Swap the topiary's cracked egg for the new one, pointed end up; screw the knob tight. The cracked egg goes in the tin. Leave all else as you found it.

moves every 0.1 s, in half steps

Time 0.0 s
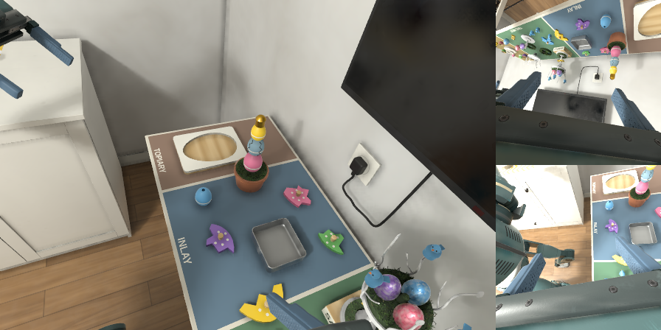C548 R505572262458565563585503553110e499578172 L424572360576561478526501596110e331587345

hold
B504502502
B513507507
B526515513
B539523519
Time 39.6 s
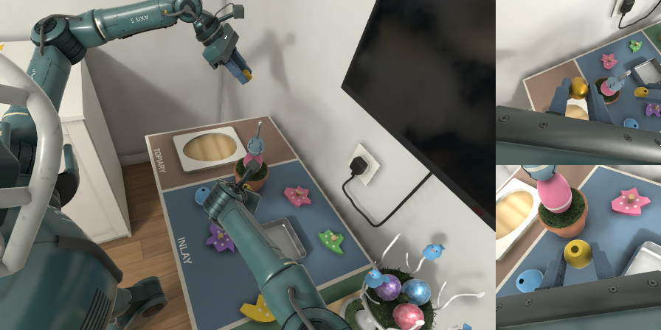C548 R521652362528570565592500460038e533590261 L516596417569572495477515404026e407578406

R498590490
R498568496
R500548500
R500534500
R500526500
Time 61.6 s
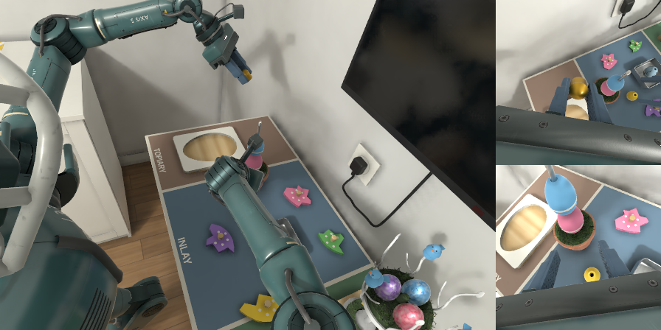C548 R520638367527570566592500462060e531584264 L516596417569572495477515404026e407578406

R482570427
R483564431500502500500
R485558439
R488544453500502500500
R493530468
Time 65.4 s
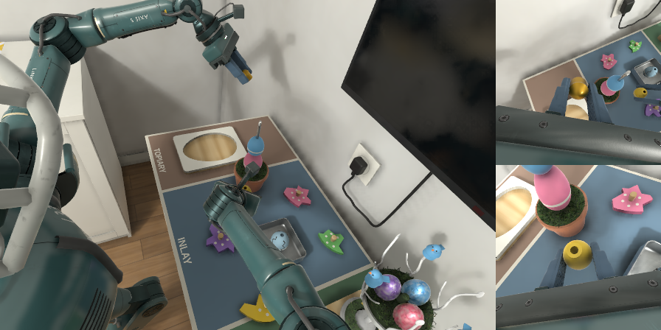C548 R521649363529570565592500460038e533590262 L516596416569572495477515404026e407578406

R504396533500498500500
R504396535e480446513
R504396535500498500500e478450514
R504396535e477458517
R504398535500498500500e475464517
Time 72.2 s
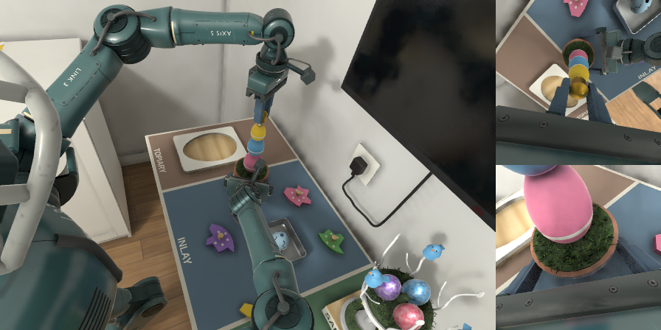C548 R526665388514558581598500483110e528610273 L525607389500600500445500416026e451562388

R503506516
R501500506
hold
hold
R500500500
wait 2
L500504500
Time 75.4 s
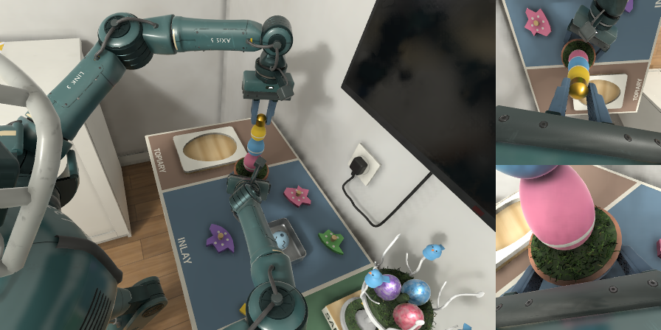C548 R527666389514557581598500483095e526609275 L525610389500600500400500501026e451567390

L499504498500614500500
L501504497501614502500
L499504498500614500500
L500504500500614500500
L500504500500612500500e500506504
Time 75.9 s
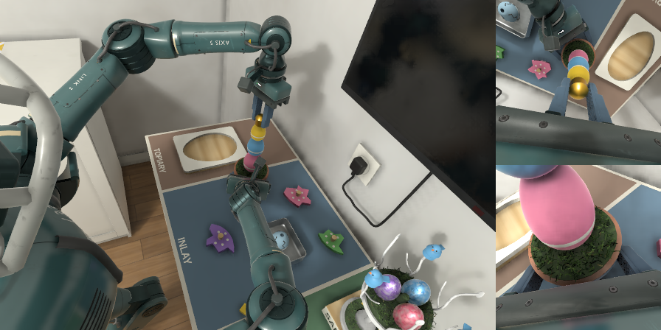C548 R527666389514557581598500483095e526609275 L525610389501600500448500586026e451570392

L499504498501612502500
L499504498503614501500
L500504500500614500500
L500504500500614500500
L500504500502612499500
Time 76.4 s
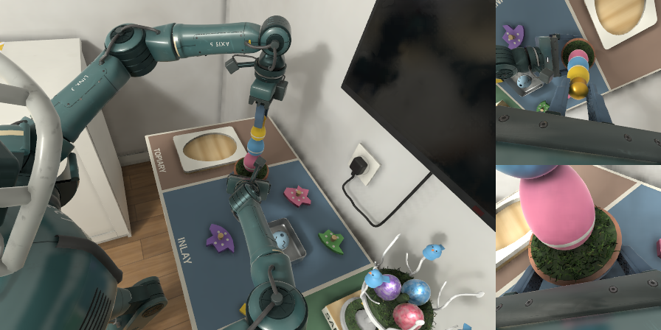C548 R527666389514557581598500483095e526609275 L525610389501600500544500590026e451573393

L499504498502612499500
L500504500500614500500
L500504500500614500500e499506503
L500504500500614500500
L500504500502614499500
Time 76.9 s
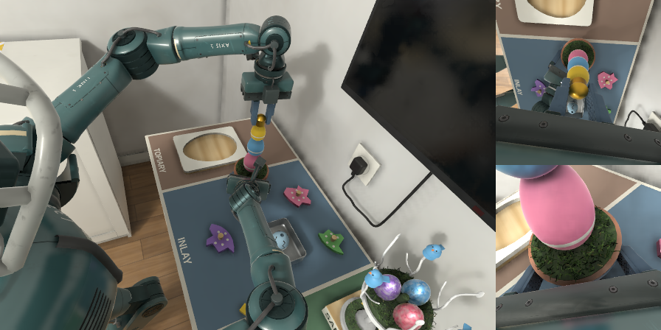C548 R527666389514557581598500483095e526609275 L525610388501600500599499510026e452575393

L500504500500614500500
L500504500500612500500
L500504500500612500500
L500506500500614500500
L500506500500590500500
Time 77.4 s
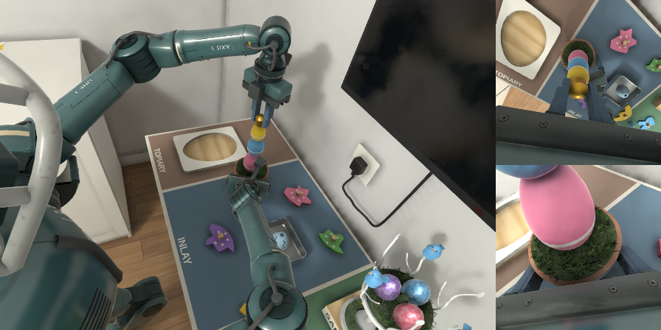C548 R527666389514557581598500483095e526609275 L525610389501600500562499422026e453577394

L500504500500546500500
hold
hold
L500506500500500500512
hold
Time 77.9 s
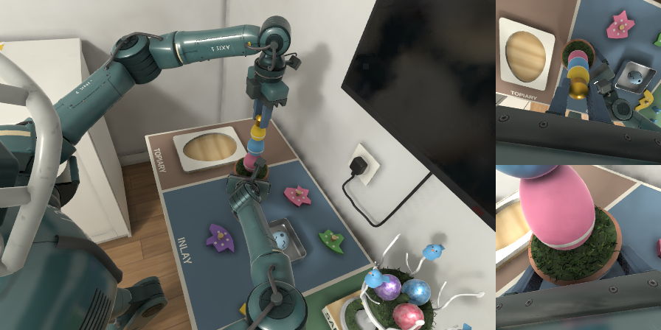C548 R527666389514557581598500483095e526609275 L525610389501600500544499410029e453578394

hold
hold
L500498500500492500500
L500498500500454500500e498490496
L500496500500414500500
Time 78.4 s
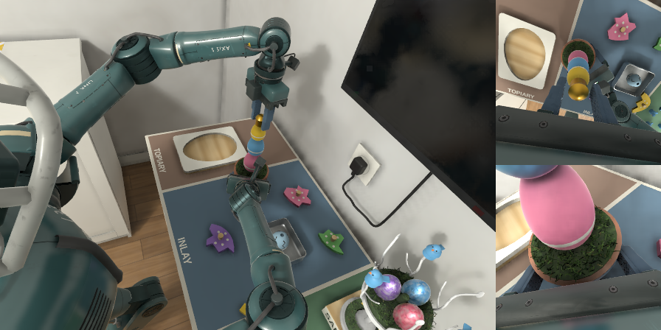C548 R527666389514557581598500483095e526609275 L525611389501600500555499417038e453577394

L500496500500392500500
L500498500500386500500
L500500500500386500500
L500500500500386500500e497488497
L500500500500386500500
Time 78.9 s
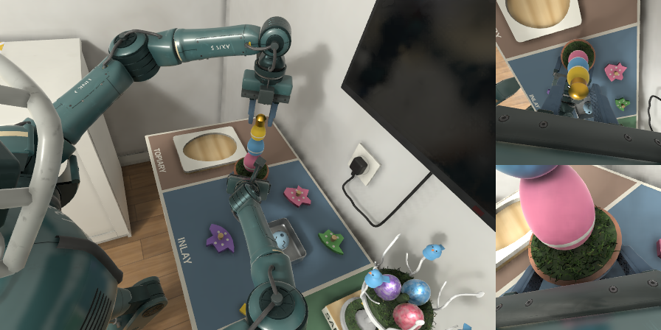C548 R527666389514557581598500483095e526609275 L525611389500600500600500500038e452575393

L500500500500386500500
L500500500499386498500
L500500500499386498500
L500500500500386500500
L500500500500388500500e498486494
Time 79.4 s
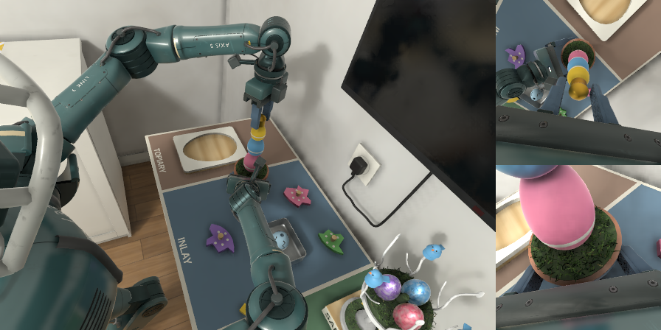C548 R527666389514557581598500483095e526609275 L525611389501600500552499585038e452573393

L500500500500388500500
L500500500500386500500
L500500500500386500500
L500500500500386500500
L500500500499386498500e496486495
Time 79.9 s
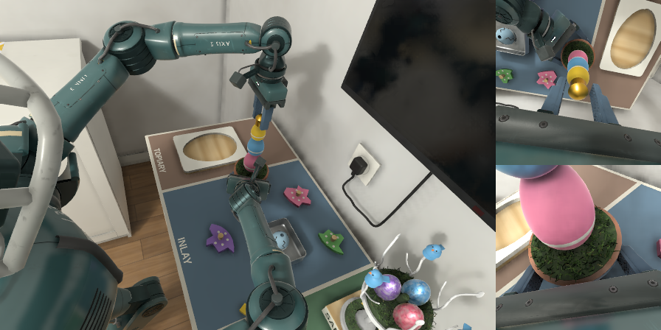C548 R527666389514557581598500483095e526609275 L525611389500600500456500590038e451571392

L502500499499386498500
L500498500500388500500
L500498500500388500500
L500500500500386500500
L500500500500386500500
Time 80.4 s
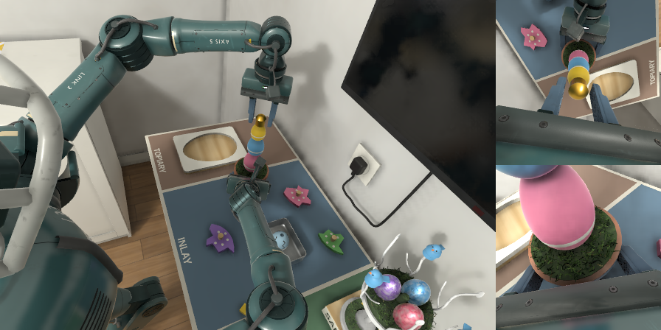C548 R527666389514557581598500483095e526609275 L525610389501600500401501510038e450568390

L500500500500386500500e497484493
L500500500499394498500
L500500500500432500500
L500500500500472500500
hold
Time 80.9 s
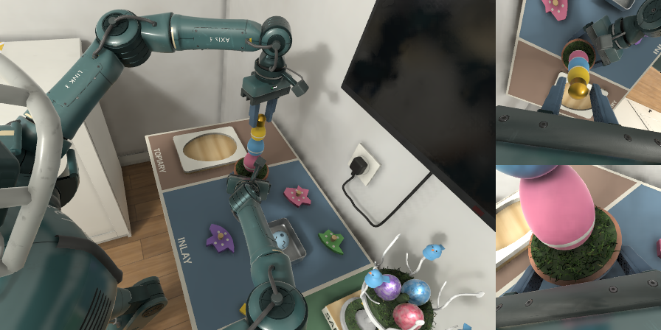C548 R527666389514557581598500483095e526609275 L525611389500600500418501443038e450565389

hold
L500500500500502500462
hold
hold
hold
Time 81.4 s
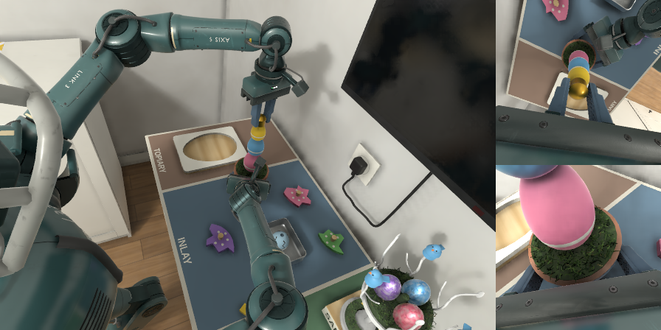C548 R527666389514557581598500483095e526609275 L525610389501600500418501443027e450565389

L500500500500508500500
L500500500500544500500
L500502500500586500500
L500502500500608500500
L500502500500612500500
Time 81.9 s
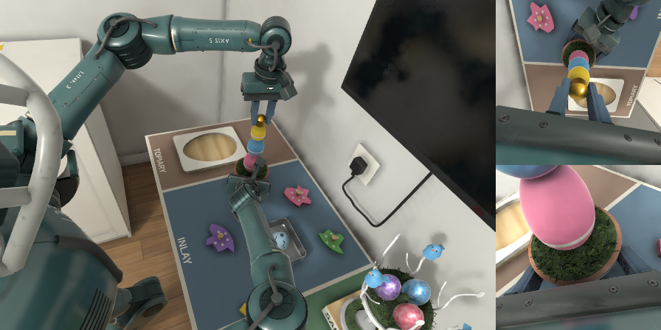C548 R527666389514557581598500483095e526609275 L525610388501600500401501490026e450567390

L500502500501614502500
L500502500501614502500e503506501
L500502500500614500500
L500502500500614500500
L500502500501614502500
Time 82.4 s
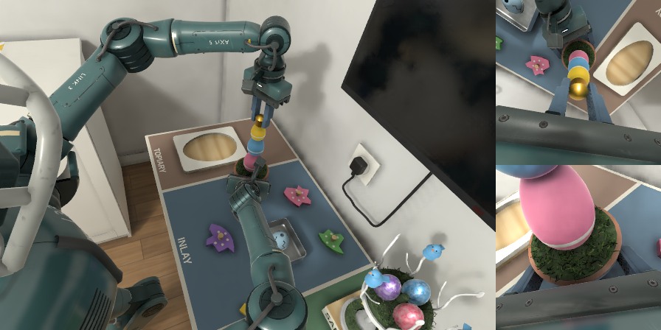C548 R527666389514557581598500483095e526609275 L525610389501600500438501579026e451570392

L500502500503614501500
L500502500502614499500
L501502502502614499500
L500502500503614501500
L500502500503614501500e503504501
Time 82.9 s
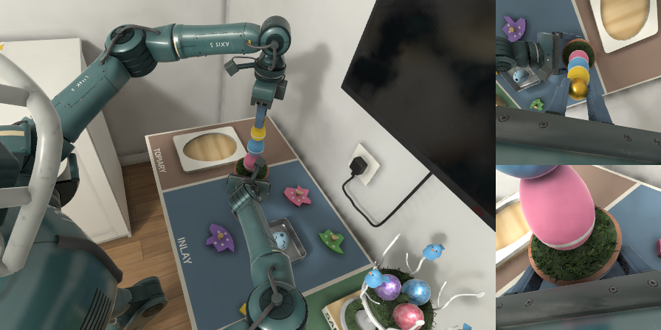C548 R527666389514557581598500483095e526609275 L525610389501600499534500594026e452573393

L502502499502614499500
L500502500502612499500
L500502500502614499500
L502504499500614500500
L502504499500614500500
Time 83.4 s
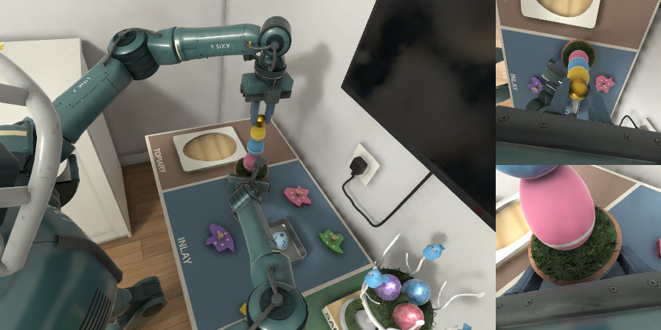C548 R527666389514557581598500483095e526610275 L525610389500600500598500521026e452575393

L502504499500614500500
L500504500499614498500e497504503
L500504500499614498500
L499504498500614500500
L499504498500606500500
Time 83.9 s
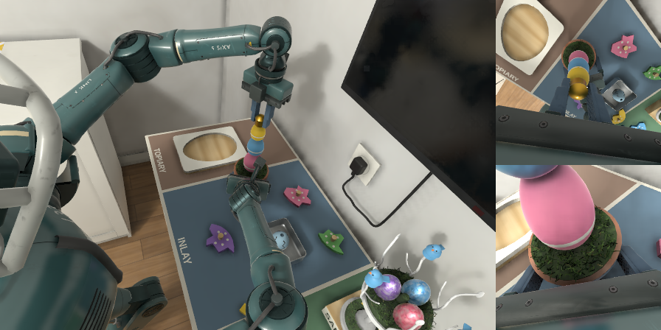C548 R527666389514557581598500483095e526609275 L525610389500600500570500428026e453577394

L499504498500570500500
hold
hold
hold
L500504500498500501511
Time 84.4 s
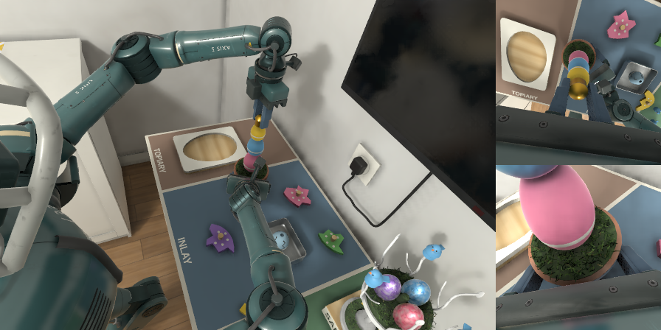C548 R527666389514557581598500483095e526609275 L525610389500600501545500410026e453577394

hold
hold
hold
L500498500499474498500
L500498500502432499500
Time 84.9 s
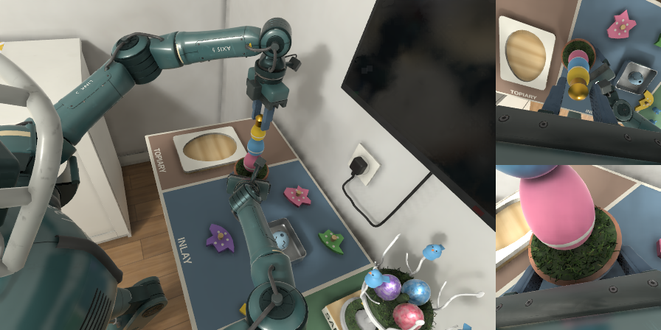C548 R527666389514557581598500483095e526609275 L525611389500600500550500413037e453578394

L500500500500400500500
L502500499500388500500e497490497
L500500500500386500500
L500498500500386500500
L500500500500386500500
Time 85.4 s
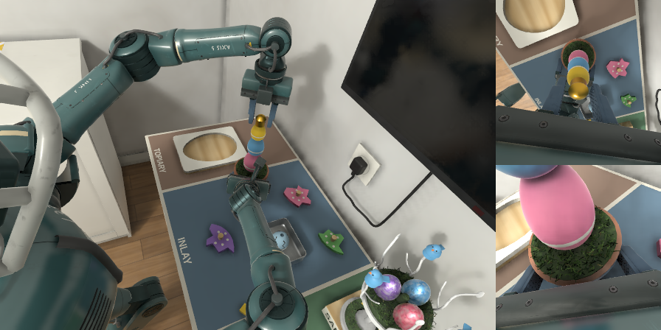C548 R527666389514557581598500483095e526609275 L525611389500600500600500490037e452576393

L500500500500386500500
L500500500500388500500e492488497
L500500500500388500500
L500500500500386500500
L500500500500386500500
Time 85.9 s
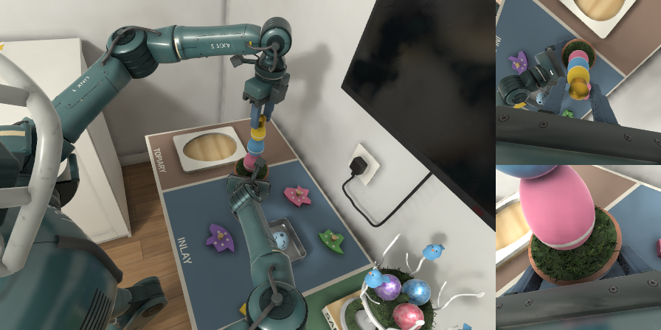C548 R527666389514557581598500483095e526609275 L525611389500600500561500579037e452573393

L500500500500386500500
L500500500502386499500
L500500500502386499500e494486496
L500500500499386498500
L500500500499386498500
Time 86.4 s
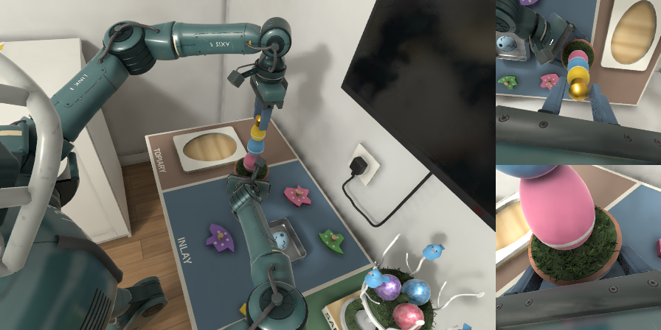C548 R527666389514557581598500483095e526609275 L525611389501600500465500594037e451571392

L500500500500388500500
L500500500500388500500
L500498500500386500500e499484492
L500500500500386500500
L502498499500386500500
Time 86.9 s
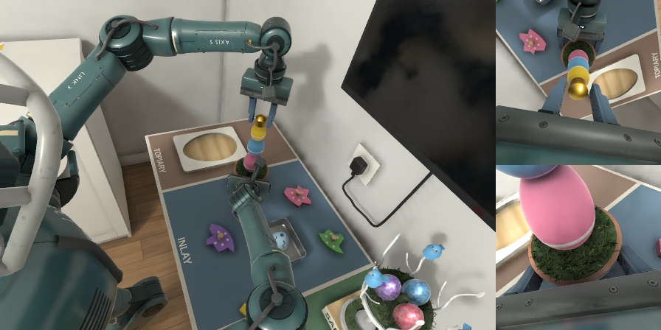C548 R527666389514557581598500483095e526609275 L525611389500600500402500520037e451568391

L500500500499386498500
L500500500499386498500
L498500501500410500500
L500500500498454501500
hold
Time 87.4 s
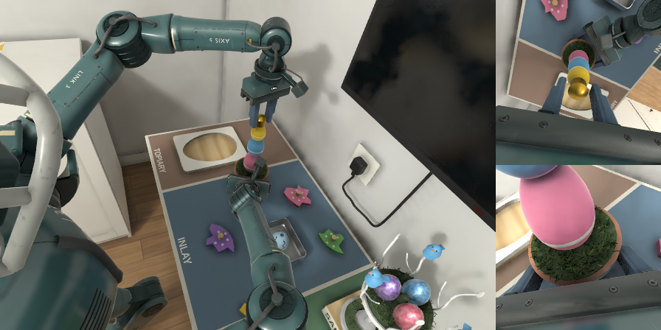C548 R527666389514557581598500483095e526609275 L525611389501600500418501443037e450566390

L500500500500500500500
hold
L500500500500500500463
hold
hold
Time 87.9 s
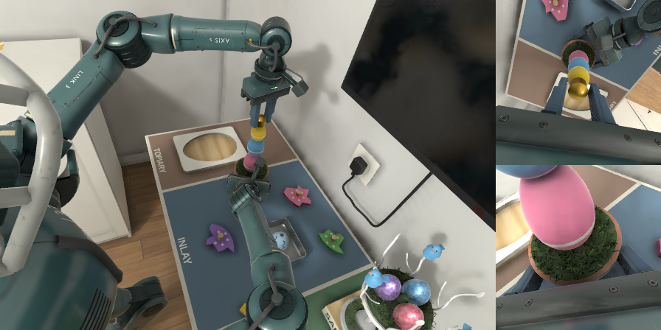C548 R527666389514557581598500483095e526609275 L525611389501600500418500443029e450566390

hold
hold
hold
L500500500500524500500
L500500500500568500500e500502500
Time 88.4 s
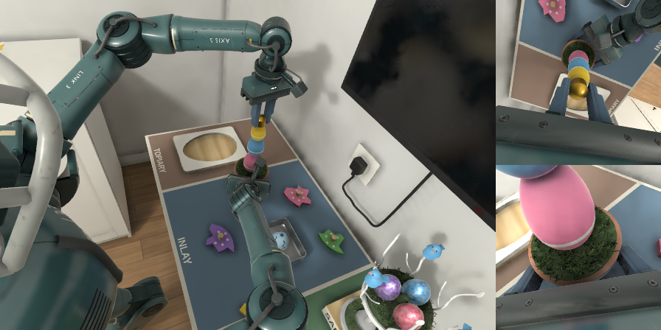C548 R527666389514557581598500483095e526609275 L525611389501600500412500453026e450566390

L500500500500600500500
L500502500500612500500
L500502500500614500500
L500502500502614499500
L500502500502614499500
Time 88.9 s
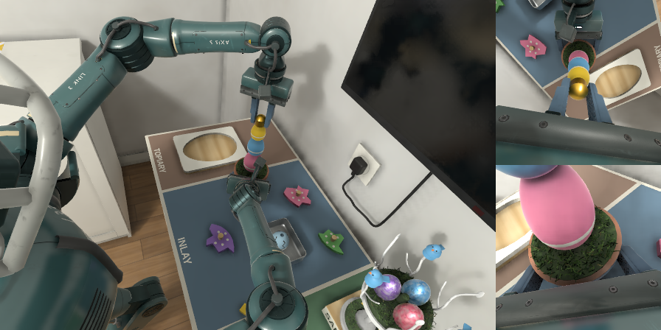C548 R527666389514557581598500483095e526609275 L525611389501600500412501548026e451569391

L500502500500614500500
L500502500501614502500
L500502500501614502500e503506501
L500502500500614500500
L500502500502614499500
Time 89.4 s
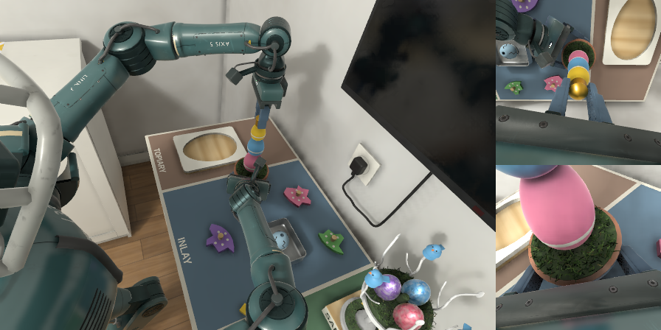C548 R527666389514557581598500483095e526609275 L525611389501600500495500600026e451571392

L500502500502612499500
L500502500500612500500
L500502500501614502500
L500502500502614499500
L500502500502614499500e501504502
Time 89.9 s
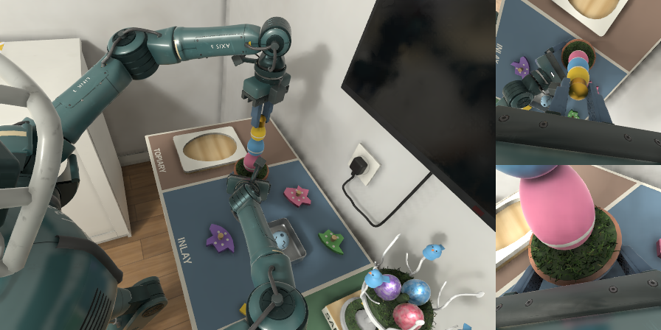C548 R527666389514557581598500483095e526610275 L525611389500600500581500558026e452574393

L500502500500614500500
L502502499500614500500
L500502500500614500500
L499502498500614500500
L499502498500614500500
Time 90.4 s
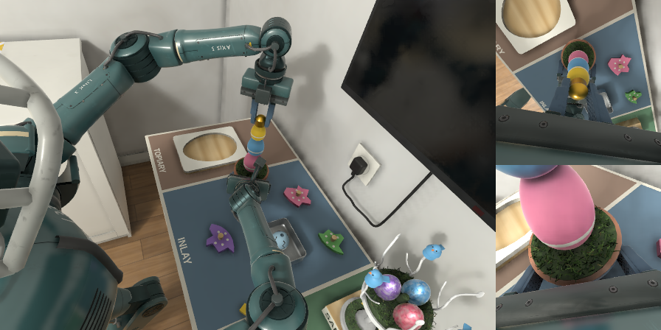C548 R527666389514557581598500483095e526610275 L525611389500600500592500462026e453576394

L499502498500614500500
L500504500500614500500e499502503
L500504500500590500500
L499502498500546500500
L499502498500514500500
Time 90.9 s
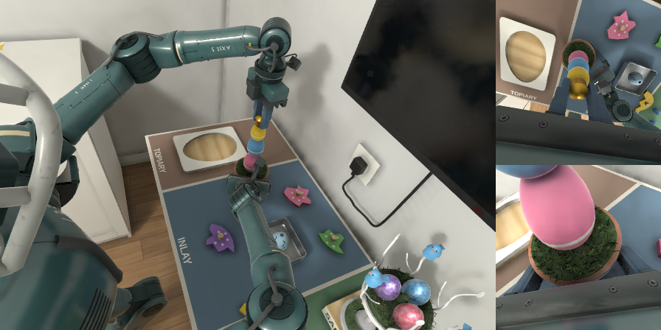C548 R527666389514557581598500483095e526609275 L525611389501600500545500411026e453577394

hold
hold
L500502500498498501511
hold
L500502500
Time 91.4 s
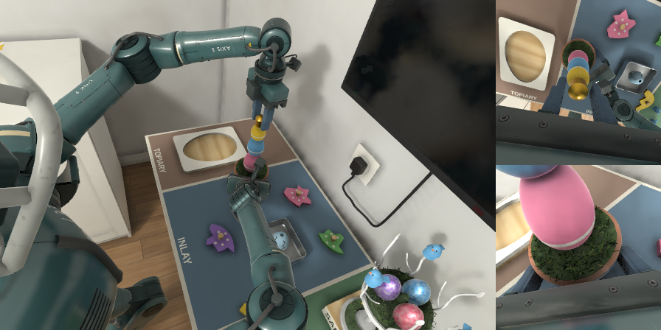C548 R527666389514557581598500483095e526609275 L525611389500600500545500411037e453577394

hold
L500500500500476500500
L500500500500434500500
L500498500500400500500
L500500500500388500500
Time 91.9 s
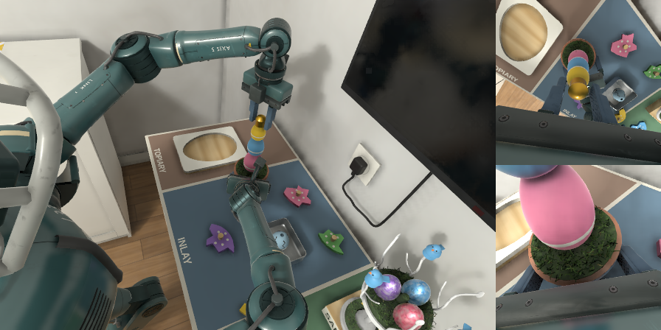C548 R527666389514557581598500483095e526609275 L525611389500600500582499443037e453577394

L500500500500386500500
L500500500500386500500
L500498500500386500500e494486496
L500500500500386500500
L500500500500386500500
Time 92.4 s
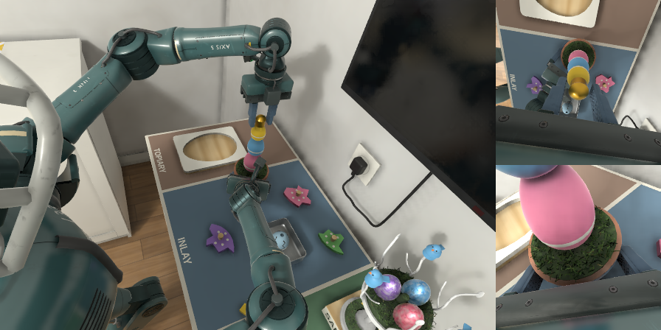C548 R527666389514557581598500483095e526610275 L525611388500600500592500540037e452575393

L500500500500386500500
L500500500500386500500
L500500500500386500500
L500500500500388500500
L500500500500388500500e496484495
